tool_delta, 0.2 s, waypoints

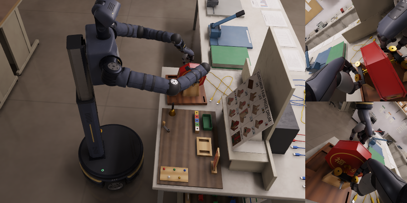R 332 1356 1497, 0 100 2, 9 -2 100, 9, tips 16 30 124, 15 63 125, 7 45 63, -10 43 56, -22 42 51. L 271 1338 1648, -6 99 -10, -97 -8 -21, 10, tips 15 -30 124, 15 -63 125, 6 -45 62, -11 -43 56, -22 -42 51. Base. Camera 1535, 1 73 69, 100 -2 0

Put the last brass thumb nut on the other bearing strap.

R500500501500500500491t502511497i501491497m500500500r500500500l500500501 L499504499500503456490t501491498i502509497m500501501r500500500l501501501 B500500500
